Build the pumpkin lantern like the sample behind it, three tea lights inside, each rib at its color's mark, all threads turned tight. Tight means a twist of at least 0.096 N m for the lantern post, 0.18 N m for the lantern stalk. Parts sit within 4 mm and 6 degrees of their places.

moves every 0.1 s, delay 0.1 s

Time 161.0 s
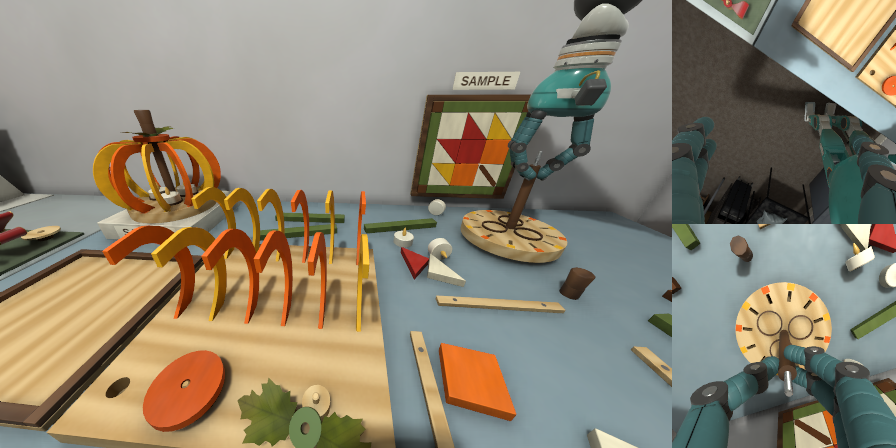C529 R589525348500600500410500544004t500488645i512508646m488510647e626454285 L397479230500600499590500544126t500575645i512426647m488426647e384439159 E475529

R513499497500522500500i500494497m500489495
R512499497500523500500t500510496i500494498
R512499496500522500500i500495498
R512499496500522500500t500509496m500490496
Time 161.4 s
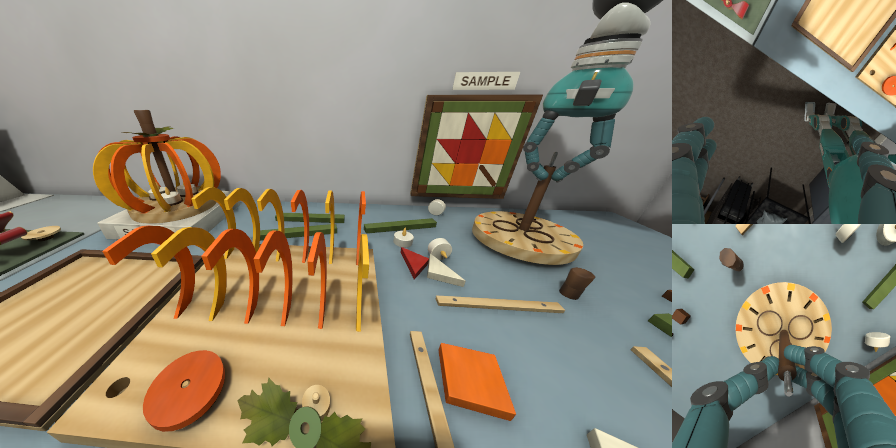C529 R595525347500600500429500571004t500488645i512508646m488510647e628451282 L397480231500600499590500544126t500575645i512426647m488426647e384439159 E475529

R512499497500522500500
R512499497500523500500t500509496i500495498
R512499497500523500500i500496498m500491496
R512499496500522500500t500508496
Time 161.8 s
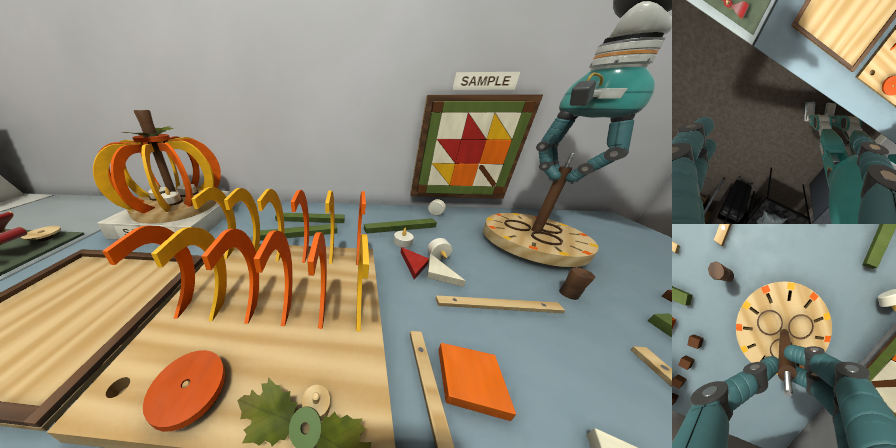C529 R600525346500600500458500591004t500488645i512508646m488510647e629448280 L397480231500600499590500544126t500575645i512426647m488426647e384439159 E475529

R512498496500522499500
R512499497500522499500
R512499497500523500500t500510496i500495498m500490495
R512499496501522500500t500511496i500494498m500489495
